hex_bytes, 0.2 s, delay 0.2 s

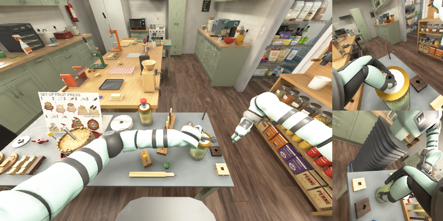R 336 473 292, 0 100 1, -82 0 -57, 15, tips 13 20 104, 13 58 105, 5 37 62. L 193 502 323, 50 86 -2, -8 3 -100, 10, tips 13 -24 104, 13 -54 106, 5 -38 52. Base. Head 0 42. Camera 698, 0 69 72, 100 0 0

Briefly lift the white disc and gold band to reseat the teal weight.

800800800800800800CF18008008008008008008008008007E980082B800800800FFF800800800800800800800800800800800800800800
